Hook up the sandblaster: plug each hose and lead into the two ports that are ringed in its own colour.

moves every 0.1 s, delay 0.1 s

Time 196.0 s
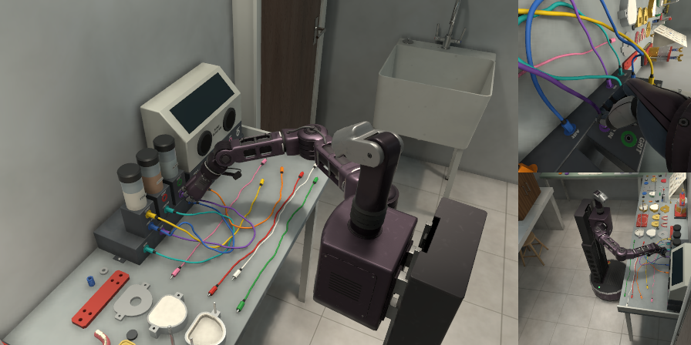C538 R448727508453576545458526413000t513531605i513546606m505537559r492534553l482533548e541677511

R495499501r500500498
R494499502m500500497r500500498l501500498
R493499503
R492499503m500500498r500500498l500500498
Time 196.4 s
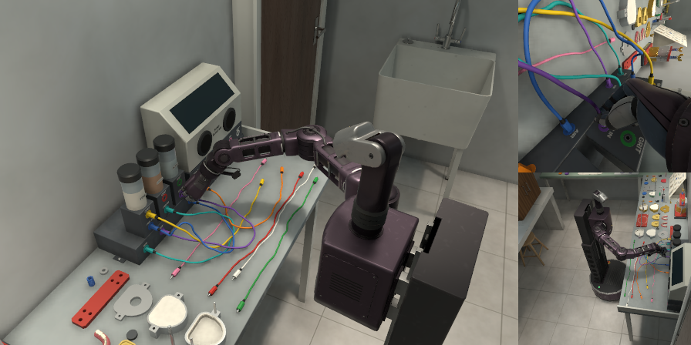C538 R448727508454576545458526413000t515531605i513546606m505537556r492534551l483533546e540677510

R492500503m500500498r500500498
R493500503
Rm500501498r500501498l500501499
hold
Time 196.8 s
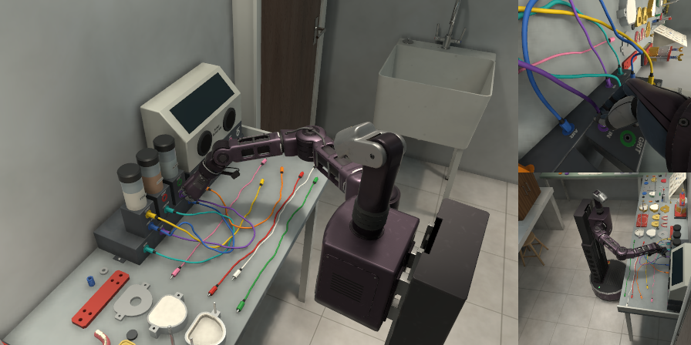C538 R447727508454576545459526413000t515531605i514546606m505537554r492534548l482534544e540677510

Rt499516495i503484494l500501499
R493499503t499517494i503482493r500501499l500501499
Rt499518493i503482492
R492499504
R491500504
R490500504
R491500504
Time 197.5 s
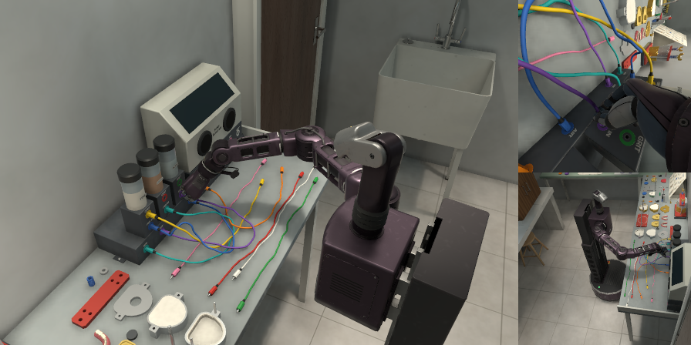C538 R447727508454576545458526413000t517531605i516546606m505538553r492536547l482535543e539677510

hold
hold
hold
R496500502t497516494i500483492
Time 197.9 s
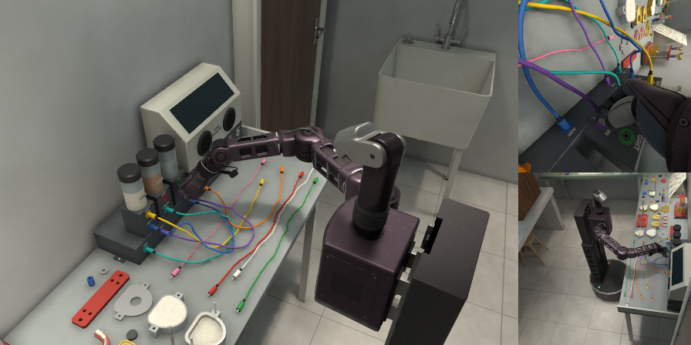C538 R446727509454576545458526413000t517531605i516546606m505538553r492536547l482535543e538677509

R499497499t496507497i499492496m500499504r500499502l501499503
R504491495t496496500i498504499m500499507r500499506l501497504e507490504
R511483490t496493500i497509500m500500506r500499507l500499504
R520475485499503501500t497492500i498510500m500500505r500499505l500499502
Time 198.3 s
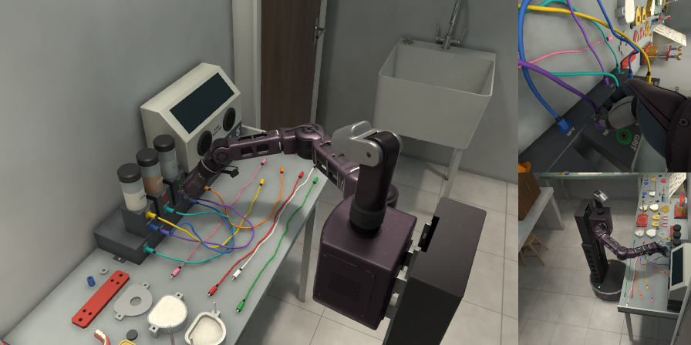C538 R448723507453576545458526413002t514529604i515549605m505537559r492534552l482533547e541674511

R528472483498505501500t499495500i498507500m500500504r500500503l500500501
R533469481497508502500m500500502l500500501
R535469480496510502500i499500500m500500501l500500501
R534471482496510502500l500500501
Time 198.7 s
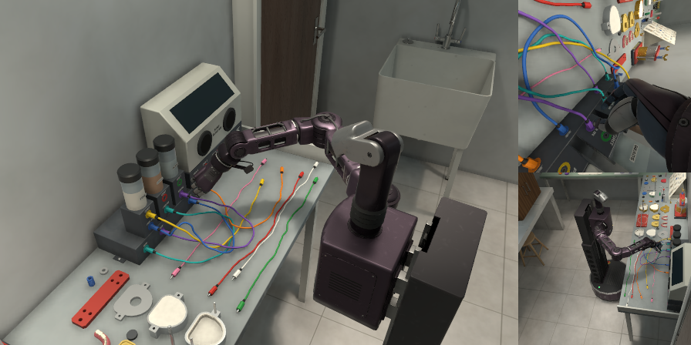C538 R461711499456576547448521417010t513524604i513555605m505537562r492534555l482533548e554667515

R530475484496509502500l500500501
R524480487497508501500l500500502e520491502
R518486490498506501500e516491501
R509492494
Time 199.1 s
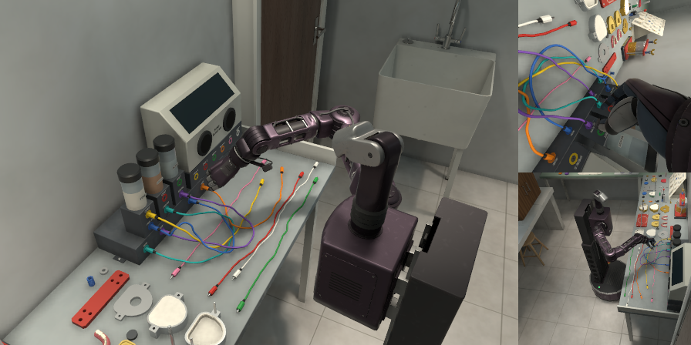C538 R471703495460577549439517423010t513523604i513555606m505537562r492534555l482533549e562664516

hold
R500500499
hold
hold
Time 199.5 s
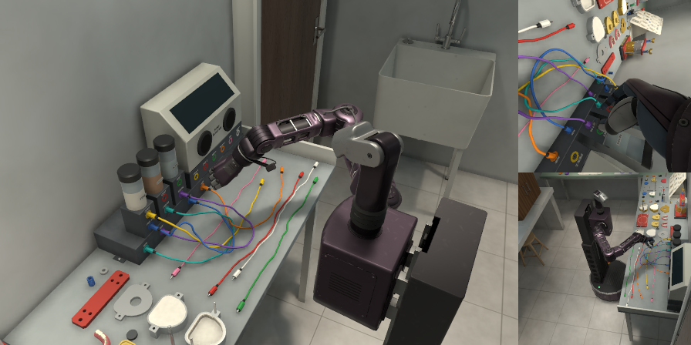C538 R473701494460577549438516423010t513523604i513555606m505537562r492534555l482533550e564662516

hold
R501500501500501500500
R502501503499503500500
R505503507499506500500
R507505511500508501500
R509506515500510502500
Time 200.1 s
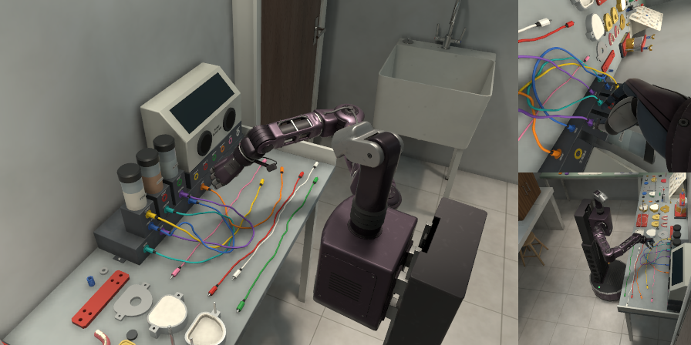C538 R474702496462578550434515426010t513523604i513555606m505537562r492534555l482533550e566663516

R511507519499513502500
R514509523499515502500
R515511526499517502500
R515511526499518502500
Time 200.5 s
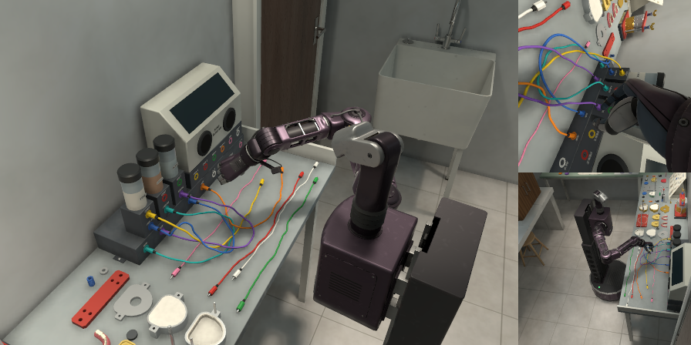C538 R479706505470578555421512439010t513523604i513555606m505537562r492534555l482533550e572666517

R515510526500518502500
R515510527500517502500
R515510527500518502500
R515510527501518502500
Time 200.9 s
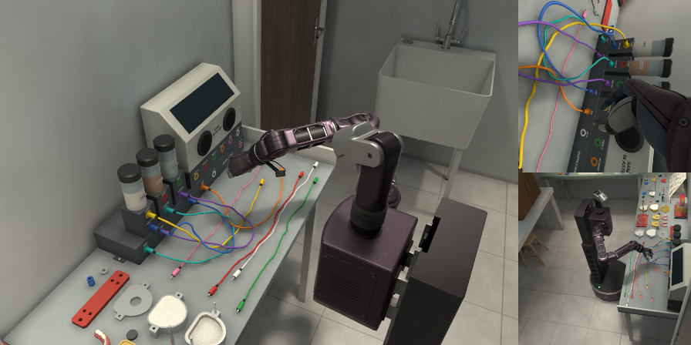C538 R486711517483578561408509462010t513523604i513555606m505537562r492534555l482533550e579669517

R515510527501517503500
R515510526500517503500
R514510526500518502500
R514511527501518502500
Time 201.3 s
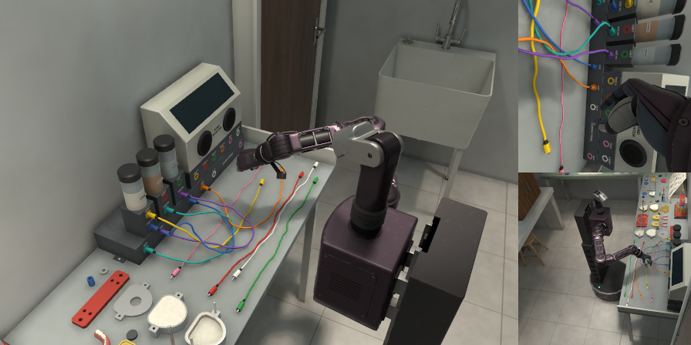C538 R493715529496577563401505488010t513523604i513555606m505537562r492534555l482533550e583672516

R515514528501517502500e504502500
R516520530501517502500
R514526531502515502500
R511532526501511501500
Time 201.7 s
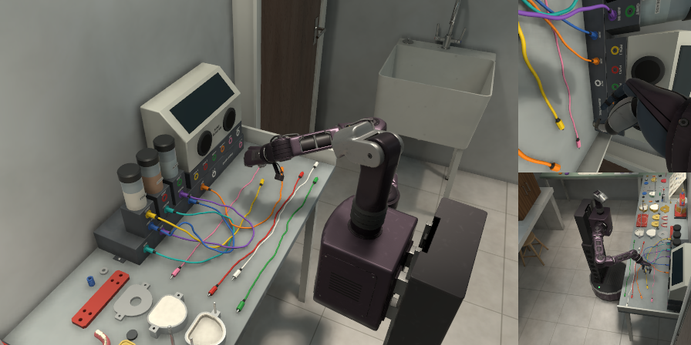C538 R500722542510577563401502514010t513523604i513555606m505537562r492534555l482533550e584674516

R508532519501506501500
R505528513
R503522509
R501515505500500500500
